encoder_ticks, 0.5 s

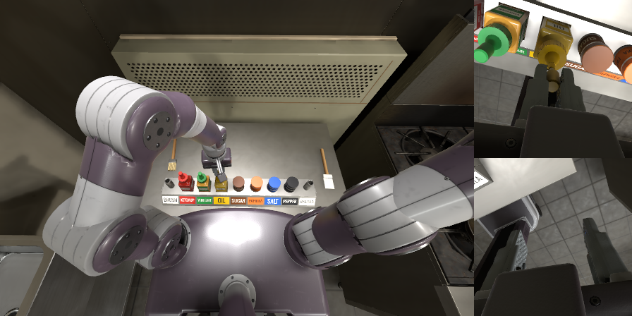R joints 68 11 21 123 0 25 -53, 166 -458 1070, 0 0 -100, -26 -97 0, 62. L joints -26 -4 46 110 0 28 31, 310 67 1061, 0 0 -100, 9 -100 0, 14. Torso joints 830. Base. Head 0 60. Camera 8 -1 1689, 50 0 -87, 0 -100 0
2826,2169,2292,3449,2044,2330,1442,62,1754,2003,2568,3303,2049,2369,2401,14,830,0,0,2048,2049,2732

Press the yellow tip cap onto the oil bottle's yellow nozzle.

2826,2169,2292,3449,2045,2330,1441,62,1759,2018,2574,3294,2053,2362,2393,0,830,0,0,2048,2049,2732
